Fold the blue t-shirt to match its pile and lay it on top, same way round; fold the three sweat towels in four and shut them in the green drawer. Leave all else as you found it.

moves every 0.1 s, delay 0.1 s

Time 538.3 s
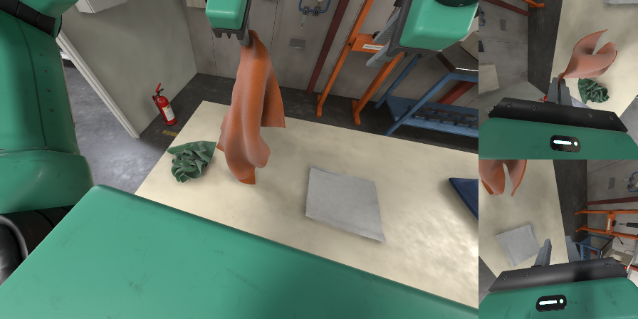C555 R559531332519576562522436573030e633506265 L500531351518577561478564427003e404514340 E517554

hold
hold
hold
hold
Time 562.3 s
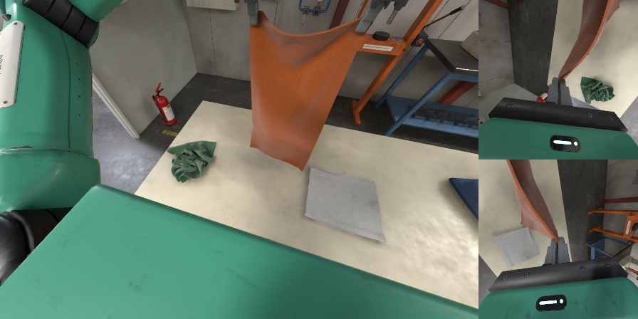C555 R566531365514588546526452584003e622499273 L507531384514588546474548416003e415519345 E517554

hold
hold
hold
R500499498 L500499498
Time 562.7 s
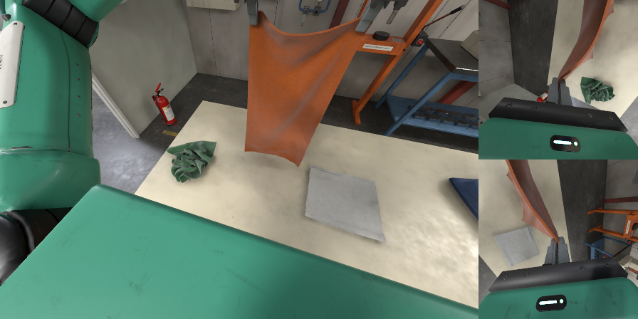C555 R566531365514588546526452584003e621499273 L506531384514588546474548416003e414519345 E517554

hold
hold
L500499498
hold
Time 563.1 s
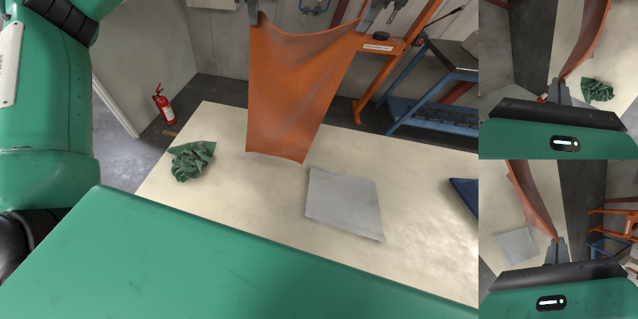C555 R566531365514588546526452584003e622499273 L507531384514588546474548416003e414519345 E517554

hold
hold
hold
R500499498
